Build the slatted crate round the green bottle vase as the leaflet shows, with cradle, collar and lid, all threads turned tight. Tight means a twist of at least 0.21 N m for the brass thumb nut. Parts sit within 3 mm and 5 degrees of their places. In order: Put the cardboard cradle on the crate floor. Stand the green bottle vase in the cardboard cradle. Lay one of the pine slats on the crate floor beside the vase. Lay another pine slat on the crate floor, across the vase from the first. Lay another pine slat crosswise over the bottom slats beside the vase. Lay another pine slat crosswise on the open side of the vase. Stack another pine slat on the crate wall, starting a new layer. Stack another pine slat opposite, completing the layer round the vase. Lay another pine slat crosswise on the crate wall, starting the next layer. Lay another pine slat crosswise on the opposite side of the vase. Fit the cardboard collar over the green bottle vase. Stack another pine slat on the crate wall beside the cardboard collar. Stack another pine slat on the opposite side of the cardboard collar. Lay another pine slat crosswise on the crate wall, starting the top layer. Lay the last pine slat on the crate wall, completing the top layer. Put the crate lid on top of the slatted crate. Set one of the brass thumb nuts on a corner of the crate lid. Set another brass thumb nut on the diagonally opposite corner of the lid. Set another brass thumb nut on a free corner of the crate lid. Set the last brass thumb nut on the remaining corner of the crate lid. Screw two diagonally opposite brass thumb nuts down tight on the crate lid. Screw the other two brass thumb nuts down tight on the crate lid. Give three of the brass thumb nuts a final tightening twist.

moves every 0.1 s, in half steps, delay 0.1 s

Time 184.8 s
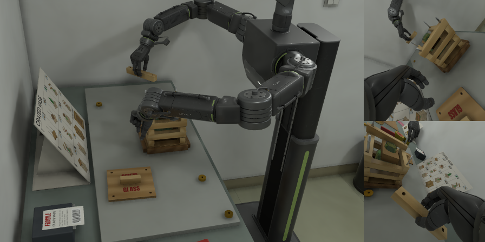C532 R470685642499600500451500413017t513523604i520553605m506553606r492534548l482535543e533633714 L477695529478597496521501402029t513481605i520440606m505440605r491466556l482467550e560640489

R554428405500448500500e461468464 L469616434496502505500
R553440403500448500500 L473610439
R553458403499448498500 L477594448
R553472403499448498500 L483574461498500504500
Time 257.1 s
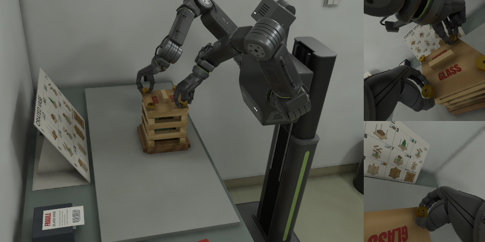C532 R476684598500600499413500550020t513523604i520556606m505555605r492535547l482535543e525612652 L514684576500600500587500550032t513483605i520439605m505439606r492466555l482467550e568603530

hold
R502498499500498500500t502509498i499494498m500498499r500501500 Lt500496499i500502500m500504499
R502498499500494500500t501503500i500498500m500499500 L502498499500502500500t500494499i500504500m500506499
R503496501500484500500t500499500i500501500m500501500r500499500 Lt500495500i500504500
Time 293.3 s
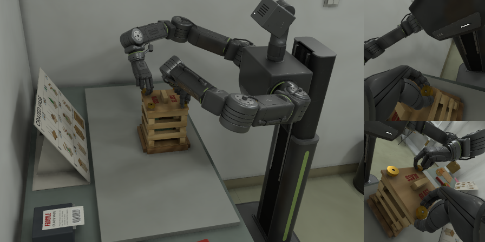C532 R476684597500600500550500413032t512517605i520561605m506562605r492534555l482533549e508648674 L514684575500600501466501406020t514478604i521446605m506445606r491465547l482465543e552647500

Rt500506500i500496500m500495500 L501500502498498501500t499497500i500501500m500502500
R504498502500502500500m500495500 L501498502498494501500t500501500i500499500m500499500
R503498501500504500500t500505500i500496500m500495500 L501496502500484500500i500498500m500498500e510492493
R503500501500506500500t501500500i500496501m500499500 L500494500500470500500t500501500i500498500m500498500
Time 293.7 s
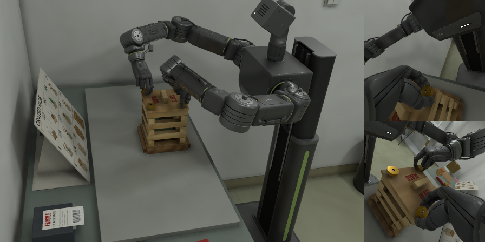C532 R476684598500600500549500413024t512522605i520558605m506558606r492534555l482533549e508648674 L514684575500600500468500405023t514480605i521445605m506444606r491465547l482465543e553647499

R503500501500514500500t501501499i500501500m500498499 L502492499500436500500t500502500i500497500m500497500
R503500501500528500500t501507498i500499499m500496498 L503492501498402501500t499504500i500495500m500495500r500500501l500500501e559452466
R502500503501566502500t501512497i499497498m499494498r500500498l501501498e521478544 L503494501500376500500t499503500r500502503l501502502e573430469
R502498503501604502500t501514497i499494499m499493498 L504494502501364502500r500501505l500501504
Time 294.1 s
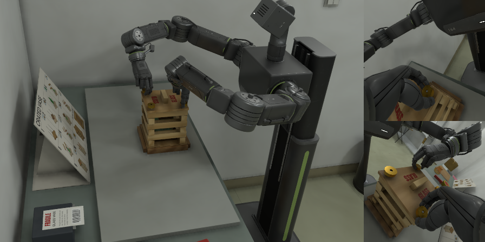C532 R476685597500600500541500409022t512522604i520557605m506557605r492534555l482533549e509648677 L513684575500600499502499400030t514482605i521440605m506440606r491465548l482465543e560641495

R504498502500634500500r500500497 L506494501502360503500l500501503
R506498501498648501500i499494499l500500498e552418544 L507496503502358503500r500500502e565370545
R504500499497652499500t503511497i499495499r500500498 L504498502502358503500i499500500r500500502l500500501
R504500499496652501500t504511497r500500498l500500498 L501498502502356503500l500500501
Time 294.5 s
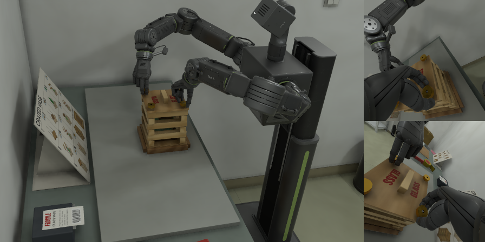C532 R476685598500600503473502404020t510524604i520557605m505556605r492534552l482534547e516637685 L514683575501600498570498429032t513483605i521439605m506438606r491466552l482467547e570622499

R503500501497654502500e535402452 L500496500502356503500r500500502e518384621
R503500501498654504500i499495499r500500498l500501498 L499496498501354504500r500500502l501500501
R503500501499656503500 L498498497499354506500l501500501e476434631
R502500499501656504500r500501498l500501498e513430370 L499502498498362504500l500500501
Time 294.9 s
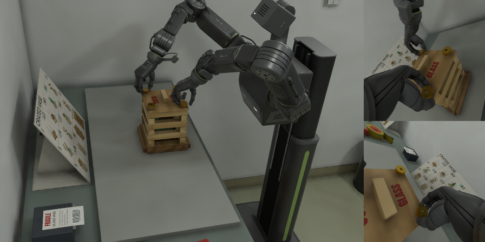C532 R476685598502600501412502453020t511524604i520557605m505556605r492534550l482534545e521622676 L514683576502600501600498497032t513483605i520439605m506438606r491466555l482467548e571606517

R500500500502658503500e514438350 L500504500498398504500l500500501
R500500500503650505500e524444340 L503506501497440502500l500500501
R502500499503612505500
Rm500497499r500501499
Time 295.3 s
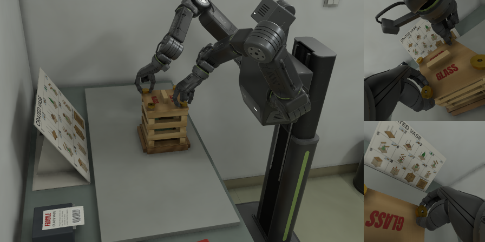C532 R476685598502600499405502532020t510523604i520557605m505554605r492534548l482535543e524613655 L514684576500600500588500548032t513483605i520439605m506438606r491466555l482467549e568604529

Rt506512497i499494498
L501500502
hold
hold
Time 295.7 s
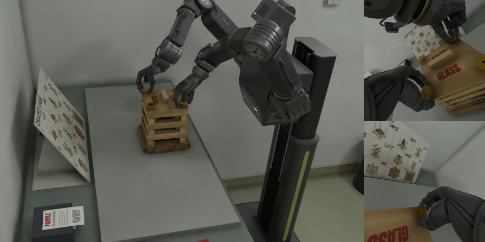C532 R477685598500600500413500550019t510524604i520556605m505555605r492535548l482535543e525612651 L514684576500600500587500550032t513483605i520439605m506438606r491466555l482467549e567604530

R502500499502498499500t505509498i499496499m500497499r500501499e501498494 Lt499496500i500503500m500504500
R502500499500494500500t502503500i500499500m500499500r500501500e502498499 L502500499500502500500t499494500i500505500m500506500
R502498499500484500500t500499500i500501500m500501500r500499500e503496508 L502500499500504500500t500494500i500505500m500506500
R502494499500470500500t500498500i500501500m500501500r500499500 L502500499500506500500t500494500i500505500m500506500
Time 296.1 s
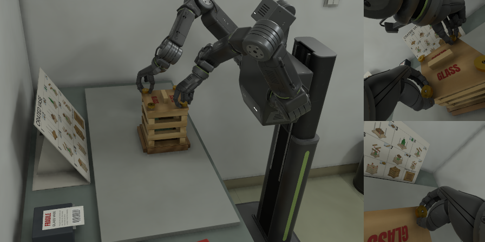C532 R476684598500600500412500548020t510523604i520557605m505555605r492536547l482535543e525612652 L514684576500600500587500549024t512479605i520442605m506442606r491466555l482467549e567604530

R500492500500434500500t500498500i500502500m500502500 L502498499501514502500t500500499i500505500m500501500
R503492501500396500500t500498500i500503500m500503500e484530608 L503498501501528502500t500497499i500501500m500502499
R503492501500366500500t500497500i500504500m500504500e479554638 L503500501500562500500t500491498i500502499m499504498r500500499
R504496502498352501500t500497500i500501500e477570644 L504500502500598500500t500486497i499504499m499506498r500500497l501500498
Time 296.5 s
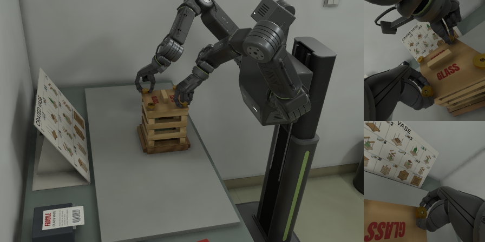C532 R476684597501600500401501514026t509520604i520559605m505558605r492535547l482535543e524615664 L513684575500600500591500541022t513480605i520444606m506444606r491466555l482467549e568604525

R503496501498346501500t501497500m500502500r500500502l500499502 L503500501500624500500i499505498
R501496502497346502500t502498500i499500500r500499503l500499503 L503498498500638500500t500487497i499506499m500507498
R500496500497346502500t502499500i500501500m500501500l501498503 L503500498501642502500t500487496i500506498m500508497r500500498l500500498
R498496504495346503500r500499505l501499504 L502498499501644502500r500500498
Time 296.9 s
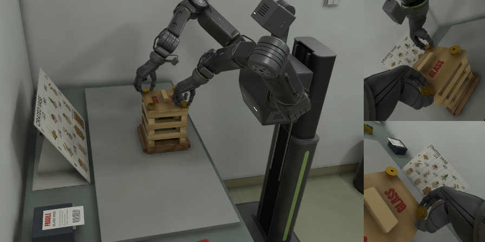C532 R477684597502600502422503438031t511517604i520560605m505561605r492534550l482534545e520628682 L514685576501600499598499478020t514477605i520445606m505444606r492466552l482467547e570615506

R498498504494346502500t501500500 L502498499504644502500r500500498l500500498
R499498503494344499500t501500500e448600480 L499498498504644502500r500500498l500499498
R501500502494342499500r500500502l500500502e446574442 L499498498504644502500
R502502499493350497500 L499498498503644501500t499487497m501507498r500499498l500499498
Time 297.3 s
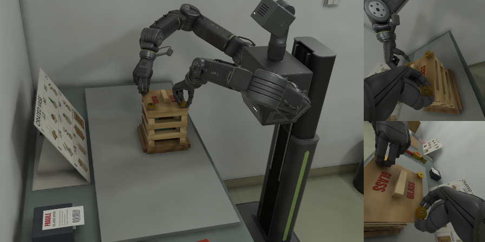C532 R476684598499600503492503400032t512517604i520561605m505561605r492534554l482533549e513643683 L514685575500600498555498417020t514478604i520445605m504445605r492466550l482466545e566633494

R503504498493388497500 L502498499504646499500e419590524
R503506498 L501498502503640498500
R503504498499470498500 L501498502505604497500
L502498503503562498500t497488496r500499499l500499499
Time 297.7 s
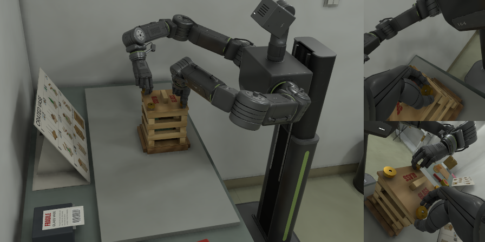C532 R476685598499600500547500412032t512517604i520561605m505561605r492533555l482533550e508648675 L513685575499600499484499401020t515477605i521445605m506444606r492465548l482466543e554646498

L504498502
hold
hold
hold
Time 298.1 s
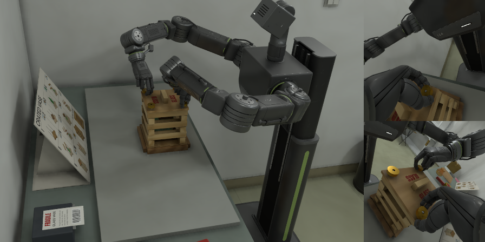C532 R476685597500600501550501413032t512517604i520561605m505561605r492533555l482533550e508648674 L514685575500600500466500406020t513477604i521445605m506445606r492465547l481465543e552647500

R501498502499502498500t500503500i500498500m501498500 L501498502500498500500t498490498i499504499m500505498
R501498502497504499500t500505500i500496500m501495500 L501498502500494500500t499496499i500501499m500502499
Ri500496500 L503496501500484500500t500501500i500499500m500499500
R503500501500506500500t500504500i500496500m500495500e502494503 L503492501500472500500t500501500i500499500m500499500e516486489
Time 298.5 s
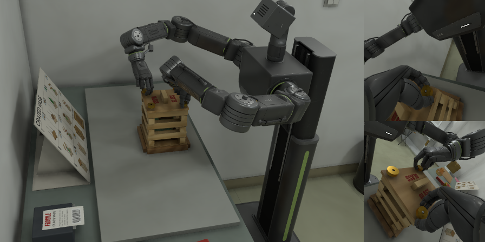C532 R476685597500600500549500413025t512520604i520559605m506558605r492533555l482533550e508648674 L514685575500600501468501405021t513478605i521445605m506444606r492465547l481465543e553647499

R503500501500514500500t500504500i500496500m499500500e506490508 L503492501498448501500t500501500i500498500m500498500e533474477
R503498501500528500500t501500500i499500500m500499500 L503492501498424501500t500502500i500497500m500497500e546464471
R504498502500554500500t501505499i499498500m500497499 L503494501500406500500t500504500i500495500m500494500r500500501l500501501e557452470
R504498502500582500500t501510497i499496499m500495498r500500498l500500498 L503496501500396500500m500496500r500501504l501502502
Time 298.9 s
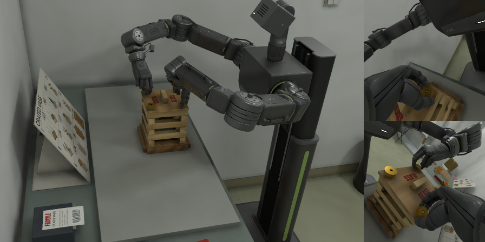C532 R476685597500600500541500409023t512521605i520557605m505557605r492533555l482533550e509646677 L513684575500600499496499400026t513481605i521442605m506441606r492465547l481465543e559642496

R504498502500602500500t502513497i499494499m500494498 L503496501503394501500t499502500r500501503l501503503
R504498502500612500500t503512497r500500497l501500498e540448548 L504496502503392501500i499499500r500501506l501501504
R503498501498614501500t504512497i499494498m499493498l501500498 L504496502503394501500
R503500501498616501500r500500498e544416508 L503498501501394502500l500500502
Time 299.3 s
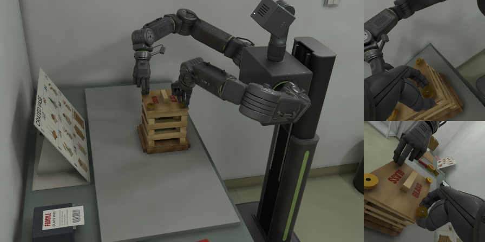C532 R476685598500600501489501401021t510523604i520556605m506557605r492533553l483533548e515639685 L513684575500600499551499414032t513483605i520439605m506438606r492466553l482467547e568630495

R503500501498616501500t505512497r500500498l500500498 L503498501501394502500r500500502l500500501e536394563
R503498501498616501500e532422473 L503498501501392502500l500500501
R503498501498616501500m500494498r500500498l500500498e516444463 L502498499499392503500l500500501
R503498501499616503500 L502498499499390503500l500500501
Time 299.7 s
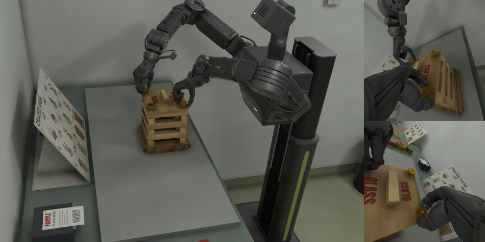C532 R476685598501600501434501425020t511523604i520556605m505556605r492533550l483533546e521627683 L514683575501600500589499454032t513483605i520438605m506438606r492466555l482467548e573615505

R503498501499618503500 L500498500499390503500l500500502
R503498501499618503500t505512497r499501498l500501499 L500498500498390501500e480452601
R502500499501618502500 L500500500498390501500e469468596
R502500499502618503500e507454386 L503502501498396501500
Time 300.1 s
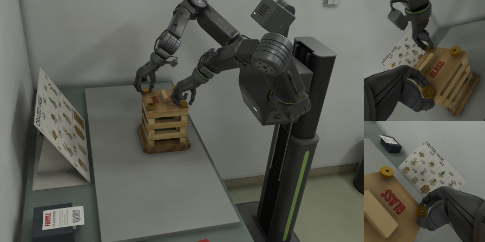C532 R476685598501600499403501477021t511523604i520556605m505556605r492534548l482534544e521620672 L514683575501600501599499511032t513483605i520438605m506438606r492466556l482467550e571606520

R502500499504618502500e518450371 L503504501498424501500
R501500502504612502500t505513497r500501499l500501499e522458373 L503506501
R504498502501584502500
L501504502
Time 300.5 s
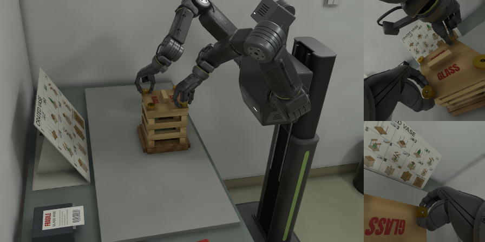C532 R476685598501600500407501537019t511523604i520556605m505554605r492535547l482535543e524613654 L514684575500600500588500548032t513483605i520438605m506438606r492466556l482467550e568604529

R501498497501522502500
Rt508512497i499493499m500496499r500501500
Lm499500499
hold
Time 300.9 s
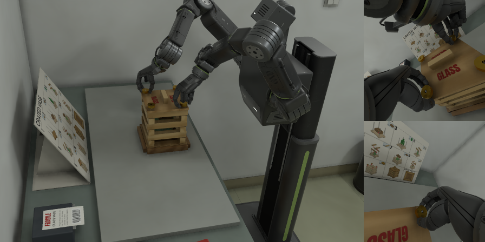C532 R477684598500600500414500551019t510524604i520556605m505554605r492535547l482535543e525613651 L514685576500600500587500549032t513483605i520438605m506438606r492466556l482467550e567604529

Rt507509498i499495499m500497499 Lt500497500i500502501m500504500
Rt502503499i499498499m500499499 L502498499t500494500i500504500m500505500
Rt500499500i500501500m500501500 Li500505500
R501502497500496500500t500499500i500502500m500501500e501498494 L504498499500502500500t500495500i500506500m500505500
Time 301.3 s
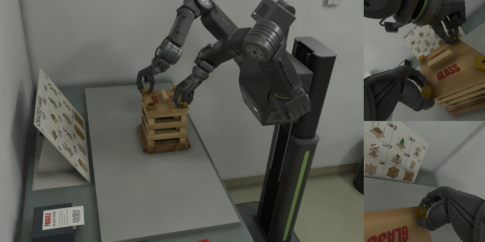C532 R476684598500600500414500551020t509523604i520556605m505555605r492536547l482535543e525613651 L514685576500600500587500549025t513480605i520441605m505442605r492466556l482467550e567604529

R501502497500492500500t501499500i500502500m500502500e505494497 L504498499500506500500t500500499i500505500m500505500
R502498499500484500500t501498500i500503500m500503500e505494504 L504498499498514501500i500503500m500501500
R502496499500472500500t502495500i500505500m500505500r500499501l500499501 L503500501500528500500t500494499m500502499l500500499
R503492501500454500500t503494500i500503500r500500503l501498502 L503500501500556500500t500489498i499504498m500504498r500500498l500500498
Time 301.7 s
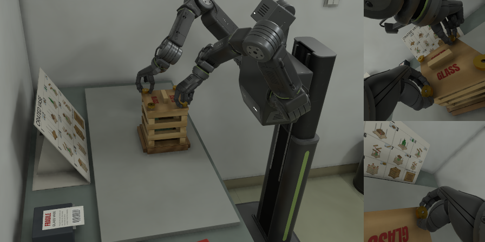C532 R476685597500600500411500546025t509521604i521559605m505558605r492536547l482535543e525612652 L514684575500600500589500546023t513480604i520444606m505444606r492466556l482467550e568604528

R503490501500436500500t504495500m500503500r500499503l500499504 L503500501500586500500t501485497i499506498m500506498l501500498
R504490499500424500500t502499500r500499506l500499503 L503498501500608500500t500487497m500506498r500500497l501500498e516550389
R504494499500416500500e477542594 L502498499500618500500i499507499l501500498
R503496501500414500500r500499504l500500501 L502500499501622502500i499507498r500500498
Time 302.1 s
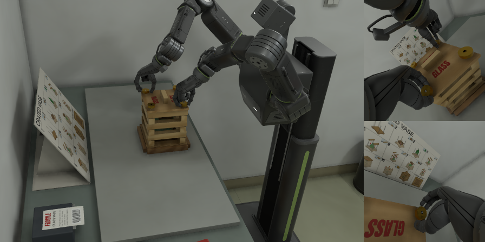C532 R476683597500600500401500515033t512516604i521561605m505561605r492534552l482533547e525613662 L514685575501600500600499503020t513477604i520444605m505444605r492466553l482467548e570610513

R502498503498414501500i499500500r500500502l500500501 L502500499501622502500m500507497r500500498l500500498
R502498503498414501500 L503500501501622502500
R503498501498414501500l501500501 L502498499503622501500r500500498l500500498
R504498502498414501500l501500501 L502498499503624501500
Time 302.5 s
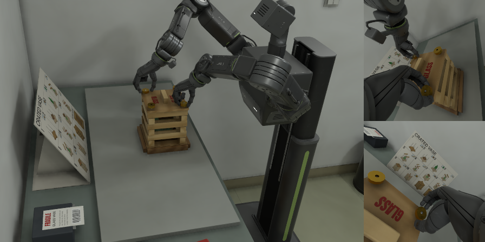C532 R476683597500600501405500469032t512517604i520561605m505561605r492534555l482533548e522621676 L514685575501600499581499442020t513477604i520445605m505444605r492466551l482467546e570624498

R502498503497414499500l500500501 L502498499504624502500r500500498l500499498e452610462
R502498503497416499500l500500502 L503500501504626502500
R501498502497416499500 L501500502504626502500
R501502502498414501500 L501500502503626501500r500499499l500499499e427572528
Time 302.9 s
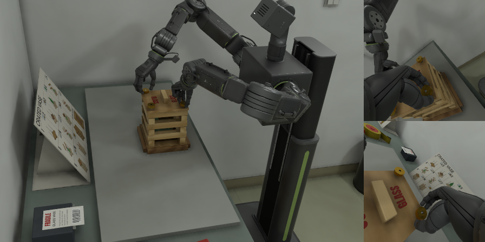C532 R477683597500600501429501430032t512517604i520561605m505561605r492534555l482533549e519630684 L514685575500600499529499404020t514477605i520445605m505444605r492466549l482466544e562640494

R501504502498418501500 L503498501503620501500
R501508502498440501500 L504498502502588499500
R501508502 L504498502502552499500
R503506501500484500500 Lt497487496m500505498r499499499
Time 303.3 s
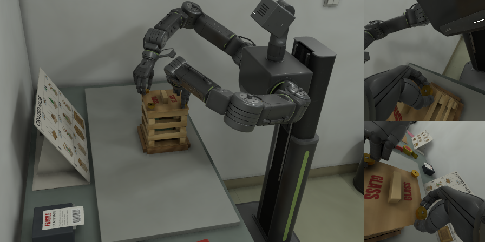C532 R476684597500600500461500408032t512517604i520561605m505561605r492534555l482533550e516638687 L513685575500600500472500404020t515477605i520445605m505445605r492465548l482465543e553647499

R506502501500494500500
hold
Ri501500500
R503500501
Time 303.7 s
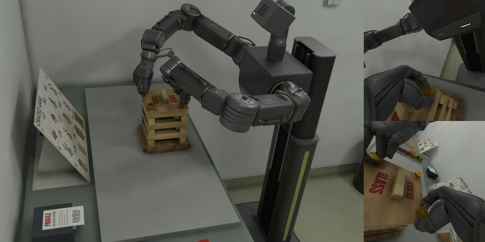C532 R477685598500600500465500406032t512517604i520561605m505561605r492534555l482533550e516639687 L514685575500600500466500406020t514478605i520445605m505445605r491465547l482465543e552647500

hold
Rt500502500i500498500m500498500 Lt498490498i500504499m500504499r500499500
Rt500508500i500492500m500492500 L503500501500498500500t499497500i500501500m500501500r500499500
Rt500504500i500496500m500497500 L503498501500494500500t500501500i500499500m500499500r500501500
Rt501507499i499496499m500497499r500500499l500500499 L503496501500486500500t500501500i500499500m500499500r500501500
R501502502t501507499i499498499m500498499r500500498l500500498 L502494499500472500500t500501500i500498500m500498500e518486488
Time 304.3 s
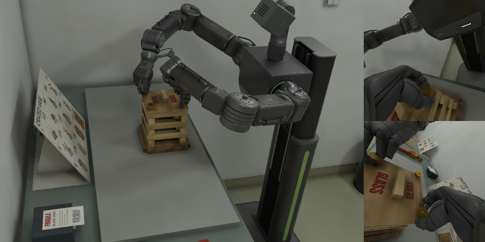C532 R477685597500600500465500406024t512521604i520557605m505558605r492534555l482533550e516639687 L514685575500600500468500405023t514480605i520444605m505444605r491465547l482465543e553647499

Rt501509498i499495499m500495498e499496496 L500492500498436501500t500502500i500497500m500497500
Rt501509498m500494498r500500498l500500498 L502492499498402501500t500504500i500496500m500496500
Rt501510498i499494499r500500498 L502494499501376502500t500503500i500496500r500500502l500500501
Rt501511497i499493498m500493498l501501498 L503496501501364502500t499501499m500498500r500500503l500501503e576410487
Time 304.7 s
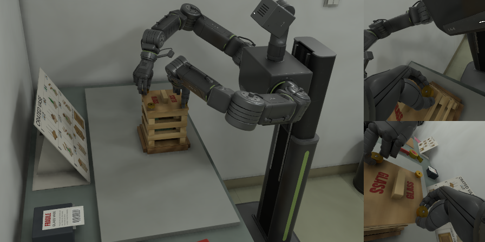C532 R476685598500600500466500406021t513523604i520557605m505557605r492534553l482533548e516638686 L514684575500600498502498400029t514483605i520441605m505440605r491465547l482465543e560641495

Rt501513496i499492498r500501498 L504496502504358502500r500501503l501502504
Rt501514496m500493498 L504496502504358502500t499500500m500499500r500501505l501501504
Rt501516495i499492498m500492497r500501498l500500499 L504496502502356503500l500500503
L504496502502356503500r500500504l500500502e533370601
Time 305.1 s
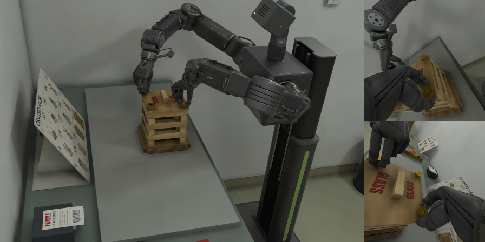C532 R476685598500600500465500406021t512523604i520556605m505556605r492535551l483534546e516638686 L514684575501600499570498429032t513483604i520439605m505439605r492466552l482467547e570623499

Rt501517495i499491498m500491497l500500499 L501496502501356504500r500500502
R503500501500504500500t502519494i499490497r499500499 L500496500501356504500l500500501
R503500501500526500500t502520493i499489497m500490496l500501499 L499498498498354504500l500500501e475436629
R502500499500550500500 L499500498498362504500
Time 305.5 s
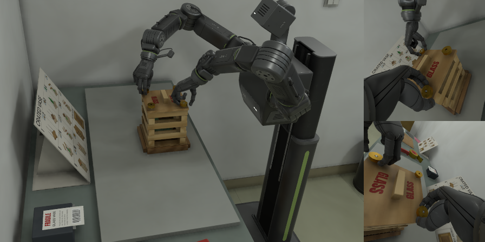C532 R476685598500600500464500407020t512524604i520556605m505556605r492535549l482534545e517638686 L514684576502600501600498497032t513483605i520439605m505438605r492466555l482467549e571607517

R502500499500570500500t503522492i498488497m499489496r500501499 L502504499498398504500
R502500499500576500500 L503506501498440504500
R500500500500558500500t506524491m499487495r500501498l500500499e515454480
hold
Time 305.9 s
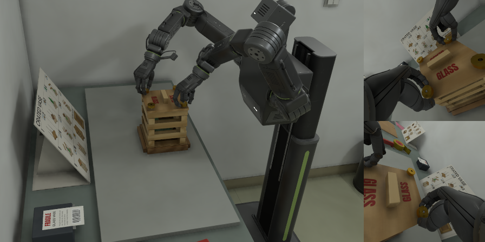C532 R477685597500600500435500424019t508524603i520555605m505556605r491536548l482535544e519630684 L514684575500600501588500548032t513483605i520439605m505438605r492466555l482467550e567604529

Rt510524491i498489496l500500499
hold
hold
hold
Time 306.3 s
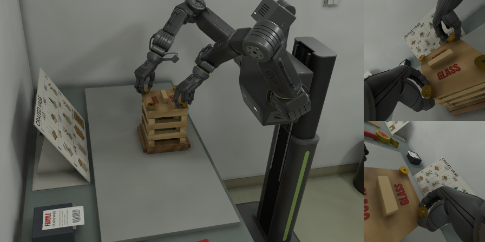C532 R477685597500600500428500430019t509524604i521554605m505556605r491536547l481535543e520628683 L514685575500600500587500550032t513483605i520439605m505438605r492466555l482467550e567604529

R501500502501516502500
R500500500501530502500t510525490
R500500500501530502500
hold
